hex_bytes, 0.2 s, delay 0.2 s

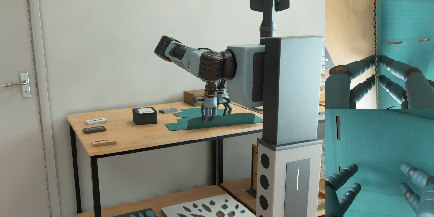R 304 514 1948, -1 100 7, -91 1 -41, 64, tips 18 -41 131, 19 40 131, -19 40 131, -19 -40 131. L 218 487 1809, -6 96 29, -20 -30 93, 0, tips 19 3 129, 19 -10 129, -19 -9 130, -19 4 129. Base. Camera 545, -1 23 97, 100 3 0

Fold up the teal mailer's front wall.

8AF8538017DE81F3BD6518008008008008008008008008008008008007E07897D381681C7CAFFF800800800800800800800800800800800800800800800
